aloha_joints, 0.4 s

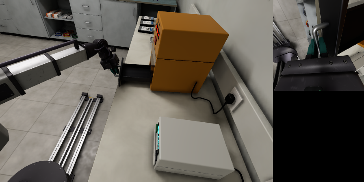R joints 35 129 129 -20 -74 -38, 596 -455 896, 4 -42 -91, 10 -90 43, 10. Torso joints 591. Camera -90 -631 1441, 70 4 -71, 12 -99 7
[0.611, 0.129, 0.129, -0.341, -1.289, -0.672, 0.10, 0.591]

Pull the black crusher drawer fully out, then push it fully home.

[0.665, 0.145, 0.145, -0.320, -1.277, -0.716, 0.00, 0.590]
